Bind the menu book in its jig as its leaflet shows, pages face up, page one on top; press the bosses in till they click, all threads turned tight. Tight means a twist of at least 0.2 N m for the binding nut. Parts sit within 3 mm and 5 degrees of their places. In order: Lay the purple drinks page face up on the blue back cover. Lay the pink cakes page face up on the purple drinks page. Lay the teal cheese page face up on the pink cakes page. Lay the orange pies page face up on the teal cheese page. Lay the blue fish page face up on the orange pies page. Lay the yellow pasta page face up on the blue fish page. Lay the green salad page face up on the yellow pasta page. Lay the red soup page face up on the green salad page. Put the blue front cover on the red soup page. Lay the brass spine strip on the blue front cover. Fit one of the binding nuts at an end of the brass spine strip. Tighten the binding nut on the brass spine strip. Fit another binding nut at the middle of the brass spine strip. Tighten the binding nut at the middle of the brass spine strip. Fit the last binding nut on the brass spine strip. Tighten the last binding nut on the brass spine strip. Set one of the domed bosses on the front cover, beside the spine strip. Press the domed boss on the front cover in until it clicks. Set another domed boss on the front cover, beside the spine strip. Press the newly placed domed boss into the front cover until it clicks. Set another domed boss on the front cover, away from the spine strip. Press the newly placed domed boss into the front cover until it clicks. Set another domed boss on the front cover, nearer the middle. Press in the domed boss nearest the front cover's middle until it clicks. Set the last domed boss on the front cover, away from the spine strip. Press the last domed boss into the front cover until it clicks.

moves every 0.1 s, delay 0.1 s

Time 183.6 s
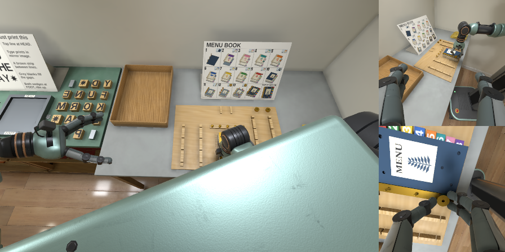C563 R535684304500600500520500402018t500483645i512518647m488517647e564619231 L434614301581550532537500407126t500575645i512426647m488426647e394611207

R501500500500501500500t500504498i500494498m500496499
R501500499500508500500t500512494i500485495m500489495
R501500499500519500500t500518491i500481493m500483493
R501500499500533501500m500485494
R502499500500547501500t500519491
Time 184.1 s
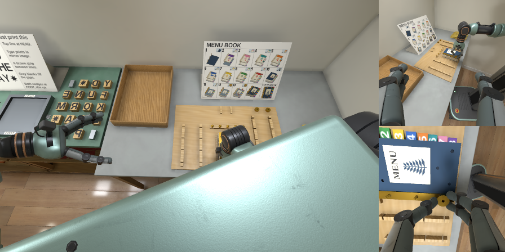C563 R535685304500600500492500400014t500484645i512516646m488515646e564619231 L434614301581550532537500407126t500575645i512426647m488426647e394611207

R502499499500554500500i500483494
R502499499500557500500
R502499499500557500500t500521490i500481493m500484494
R501499498500557500500t500520490i500482493m500485494
R501499498500557500500t500519492i500484494m500486495
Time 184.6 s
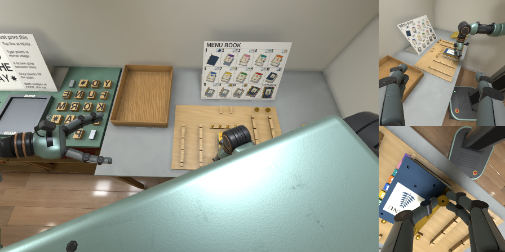C563 R536685304500600500411500455014t500484645i512516646m488514646e565619231 L434614301581550532537500407126t500575645i512426647m488426647e394611207

R501499498500559500500t500519491
R501499498500558500500t500522489i500482492m500485493
R500499498500558500500t500519491i500484494m500486494
R500499498500558500500
R500499498500557500500
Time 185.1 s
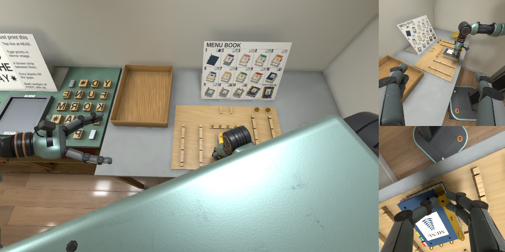C563 R536685303500600500418500557014t500484645i512516646m488514646e565619230 L434614301581550532537500407126t500575645i512426647m488426647e394611207

R499499498500557500500
R499499498500558500500
R499499498500557500500
R499499499500558500500
R499499499500557500500t500522489i500482492m500484493
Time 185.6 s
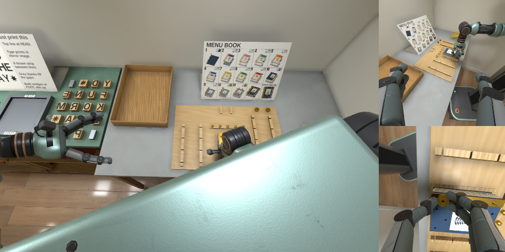C563 R535685303500600500510500600014t500484645i512516646m488515646e564619229 L434614301581550532537500407126t500575645i512426647m488426647e394611207

R499499500500557500500t500524487i500480491m500482492
R499499500500550500500t500527485i500477490m500480491
R499499500500538500500
R499499500500529500500
R499499501501527500500
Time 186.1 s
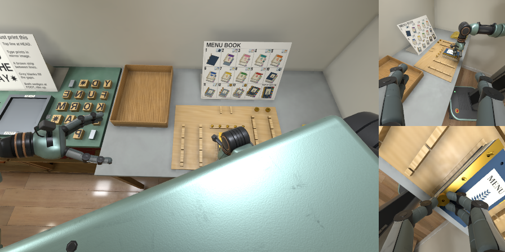C563 R535685303500600499579500562012t500485644i512517647m488511645e563619229 L434614301581550532537500407126t500575645i512426647m488426647e393611207

R499499502501522500500i500475489m500485493
R500499502500515500500
R500499501500510500500
R500499501500509500500i500478490m500482492
R500499500500509500500
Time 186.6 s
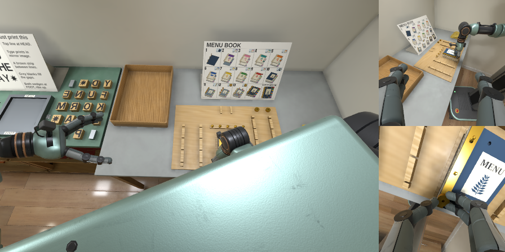C563 R535685303500600500593500537012t500486644i512515647m488514645e563619229 L434614301581550532537500407126t500575645i512426647m488426647e394611207

R501499500500509500500
R501499500500513500500
R501499500500520500500
R501499500500521500500
R501499500500516500500
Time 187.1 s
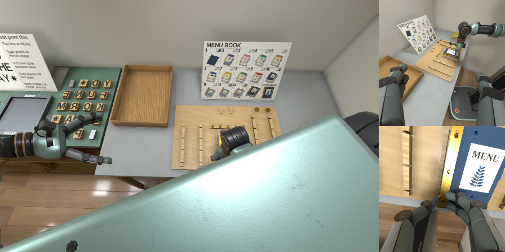C563 R535685304500600500599500511012t500485644i512514646m488515646e563619230 L434614301581550532537500407126t500575645i512426647m488426647e394611207

R501499499500511500500
R501499499500509500500t500525486m500479491
R501499499500509501500
R501499499500509501500
R501499499501509500500
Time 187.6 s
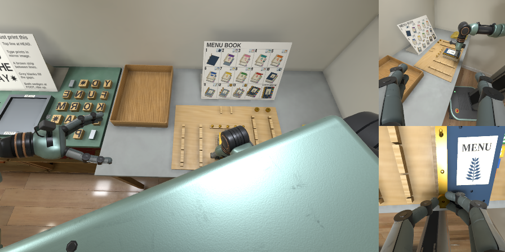C563 R535685304500600500600500494012t500485644i512514646m488515646e564619230 L434614301581550532537500407126t500575645i512426647m488426647e394611207

R501499499501510500500
R501499499500510500500
R501499499500509500500
R501499499500500500500
hold
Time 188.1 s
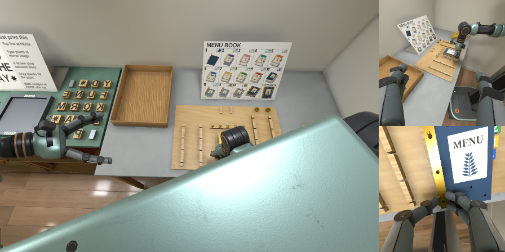C563 R535685304500600500599500483012t500485644i512514646m488515646e563619230 L434614301581550532537500407126t500575645i512426647m488426647e394611207

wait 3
Rt500523489i500482492m500481492
Rt500511496i500492497m500491497
Rt500499500i500501500m500500501
Rt500498500i500502500m500502500
Rt500498500i500503500m500503500
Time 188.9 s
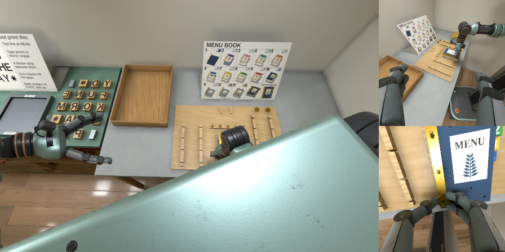C563 R535684304500600500599500484017t500483645i512516647m488517647e563619230 L434614301581550532537500407126t500575645i512426647m488426647e394611207

Rt500497499i500503499m500504499
Rt500490500i500511500m500510500
Rt500488500i500514499m500510500
Rt500492501i500510500
Rt500496501i500504500
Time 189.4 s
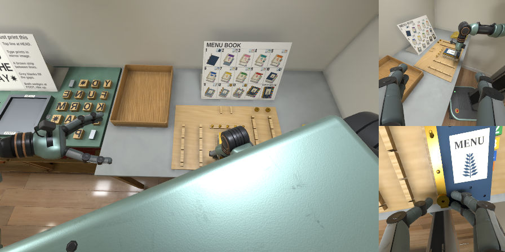C563 R535684304500600500599500484040t500471645i512529646m488527646e563619230 L434614301581550532537500407126t500575645i512426647m488426647e394611207

hold
R501498500i500499500
R501497500
R504490504500495500500
R510480511500488500500
R519482523500477501500
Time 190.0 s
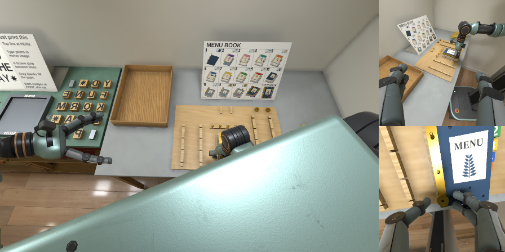C563 R536681305500600500599500489042t500470646i512529646m488528646e567619233 L434614301581550532537500407126t500575645i512426647m488426647e394611207

R529492534500465501500
R535499542500457500500
R539500547500452500500
R540500549500450500500
R540499549500449500500
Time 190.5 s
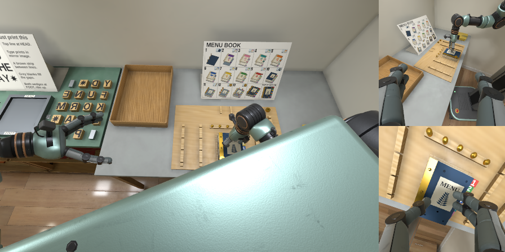C563 R552678325500600500582500558042t500470646i512529646m488528646e595614260 L434614301581550532537500407126t500575645i512426647m488426647e393610207

R539499547501450500500
R536500543501454500500
R535502542501455500500
R532505539500457500500
R531508538501458499500
